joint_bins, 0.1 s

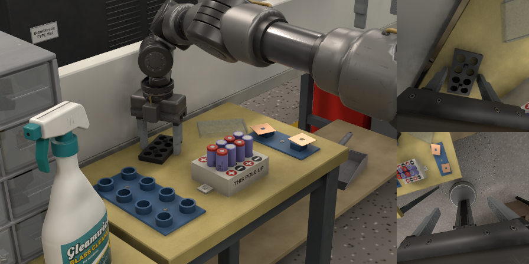R joints 156 9 -127 122 -34 44 -156, 376 -88 309, 0 0 -100, 0 -100 0, 110. L joints 93 3 -132 37 -65 34 66, 690 216 15, 0 0 -100, -90 -43 0, 69. Torso joints 849. Camera -281 972 681, 66 -59 -46, -67 -74 -2

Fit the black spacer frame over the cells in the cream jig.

128 128 128 128 128 128 128 255 128 128 128 128 128 128 128 72 128
